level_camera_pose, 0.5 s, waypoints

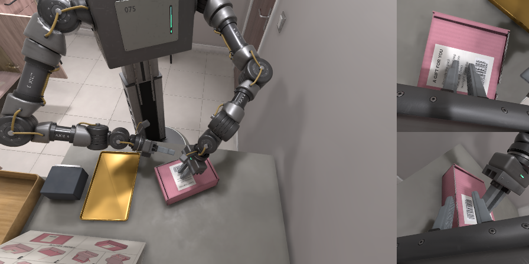R -47 760 434, 94 35 -4, 27 -79 -56, 33. L 6 786 350, -44 87 -23, -42 3 91, 16. Base. Camera 874, 7 81 58, 100 -9 0
R488690359594535496527421444033 L502696337456587477458503591016 B500500500

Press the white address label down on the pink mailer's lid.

R476682354581558493536441428076 L502694337456587477458503591067
